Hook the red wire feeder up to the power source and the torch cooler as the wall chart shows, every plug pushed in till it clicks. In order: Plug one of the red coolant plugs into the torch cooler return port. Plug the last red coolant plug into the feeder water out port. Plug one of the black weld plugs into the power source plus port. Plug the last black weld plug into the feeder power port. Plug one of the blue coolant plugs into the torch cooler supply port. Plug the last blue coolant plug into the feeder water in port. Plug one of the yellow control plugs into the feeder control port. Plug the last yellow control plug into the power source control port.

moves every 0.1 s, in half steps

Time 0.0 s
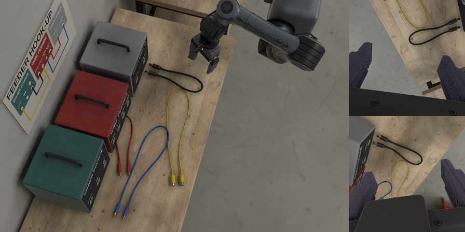C565 R523867569495599488594509532094e597797620 L536860472490599501438493578094e615800445

hold
R500496500 L500496500
R500484500e500484500 L500484500e500484500
R500468500e500466500 L500468500e500466498
R500454500e500456500 L498456500e500456500
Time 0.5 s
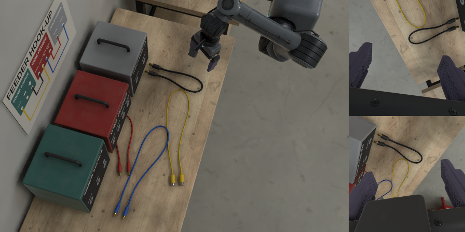C565 R523862569495599488594509532094e597793620 L536854472490599501438493578094e615796445

R500448500e503456496 L500448500e501454506
R500450500e503458496 L500450500e501456506
R500460500e500460498 L500460500e500460502
R500462500e500462500 L500462500e500462500
R500462500e500462500 L500462500e500462500
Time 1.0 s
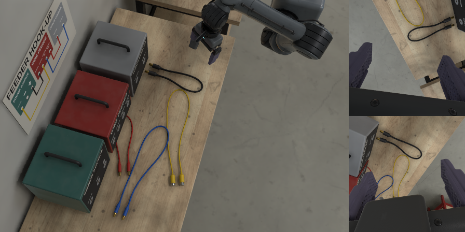C565 R523849569495599488594509532094e597782619 L536842472489599501438493578094e615784446

R500464500e500462500 L500464500e500462498
R500466500e498462502 L500466500e501462496
R500474500e495464505 L500474500e497466491
R500488500e495480503 L500488500e497482491
R500498500
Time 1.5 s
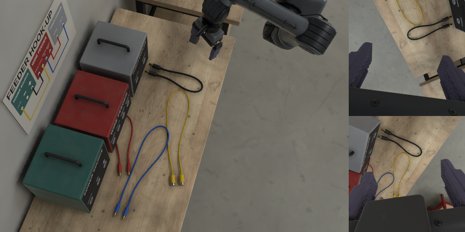C565 R523843569495599488594509532094e597772620 L536835472490599501438493578094e615775445

hold
hold
hold
hold
B506500503
B517500508
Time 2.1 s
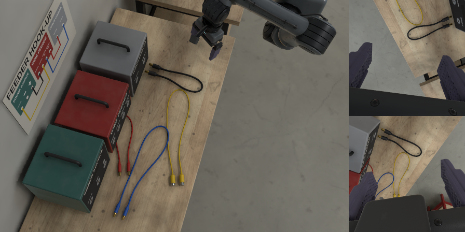C565 R522843569495599488594509533094e596772620 L536835472490599501438493578094e614775445

B529500515
B541500521
B550501525
B556501528
B560501530
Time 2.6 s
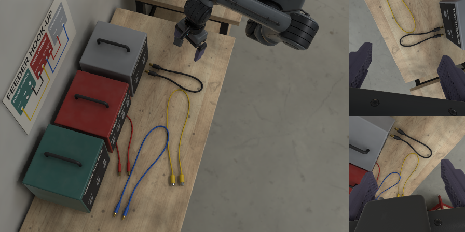C565 R501843566495599488592509539094e567772622 L522835470489599500432493573094e601775449

B562501531
B560501530
B555501528
B548501524
B539500520
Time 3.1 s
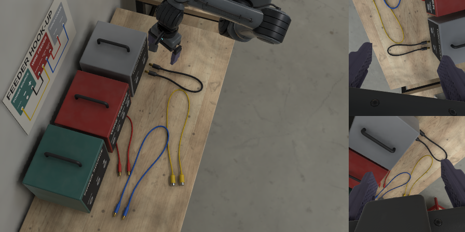C565 R466843558497599487586509550094e529772622 L498835465489599499424493564094e581775453

B529500514
B516500508
hold
hold
hold
